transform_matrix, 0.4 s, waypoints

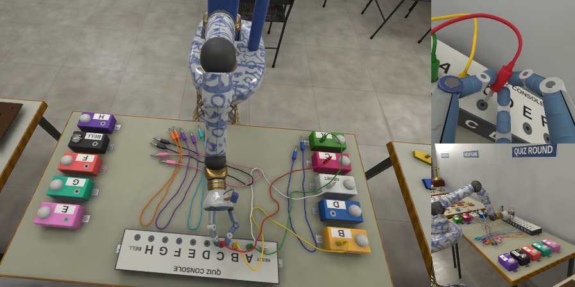R 771 54 110, 98 14 -15, 13 -99 -2, 15, tips 0 -17 146, 12 8 145, -13 8 145. Base. Camera 857 23 844, -49 -1 -87, -7 100 3
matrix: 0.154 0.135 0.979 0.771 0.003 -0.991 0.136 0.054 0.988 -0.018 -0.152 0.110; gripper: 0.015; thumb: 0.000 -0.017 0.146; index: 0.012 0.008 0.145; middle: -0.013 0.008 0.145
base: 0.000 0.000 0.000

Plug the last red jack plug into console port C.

matrix: 0.149 0.135 0.980 0.771 0.013 -0.991 0.135 0.054 0.989 -0.007 -0.149 0.093; gripper: 0.000; thumb: 0.000 0.000 0.137; index: -0.005 -0.003 0.134; middle: 0.004 -0.003 0.134
